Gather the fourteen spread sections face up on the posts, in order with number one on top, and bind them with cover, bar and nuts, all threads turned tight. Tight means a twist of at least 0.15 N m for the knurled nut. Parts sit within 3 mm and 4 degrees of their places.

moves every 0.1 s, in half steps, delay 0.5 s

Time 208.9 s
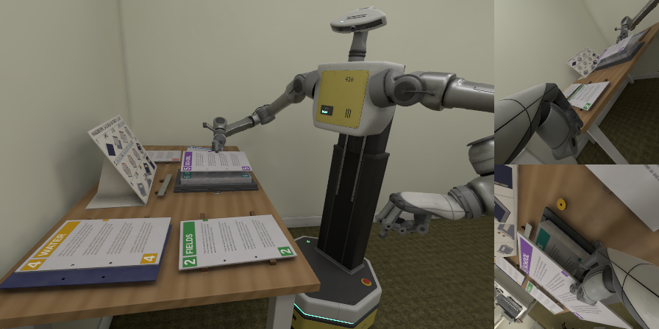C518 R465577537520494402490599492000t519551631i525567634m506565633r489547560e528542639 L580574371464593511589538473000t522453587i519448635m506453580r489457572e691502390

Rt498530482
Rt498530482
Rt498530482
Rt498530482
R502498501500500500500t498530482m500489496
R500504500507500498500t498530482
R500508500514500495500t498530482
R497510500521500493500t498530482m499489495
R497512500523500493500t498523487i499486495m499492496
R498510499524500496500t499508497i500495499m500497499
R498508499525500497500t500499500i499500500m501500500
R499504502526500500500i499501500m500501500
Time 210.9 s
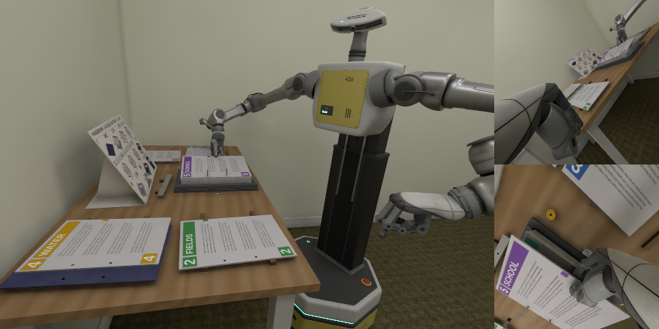C518 R464583536519532407494595532003t518548631i525569634m507567634r489547560e513524639 L580574371464593511589537473000t522453587i519448635m506453580r489457572e691502390

R502500504526498505500r500500503
R502500504525500504500
R499502504520500503500t500499500i500498500m500502501
R499500507516500502500m500501501
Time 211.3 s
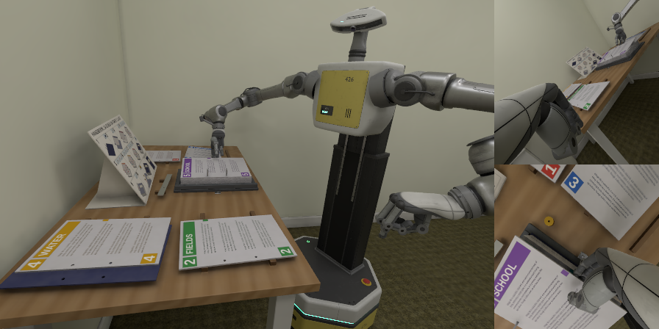C518 R463583537517550415491586549025t516534634i526575635m507575635r489544567e506516636 L580574371464593511589537473000t522453587i519448635m506453580r489457572e691502390

R499498512513500503500
R499492514510500503500m500499500
R499482514512498501500m500496499
R500462513512500501500m500495500
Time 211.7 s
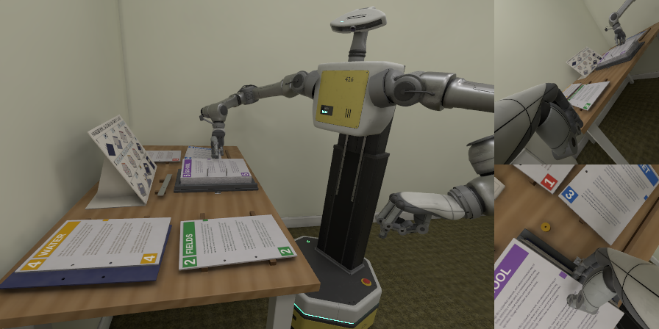C518 R463584538515565426488576564028t515532634i526574636m507577635r489544571e501512632 L580574371464593511589537473000t522453587i519448635m506453580r489457572e691502390

R502440504509500502500i500499500m500496500
R512434479503502500500i500498500m500497500
R520438452498506499500i500498500m500497500
R521458443496506499500
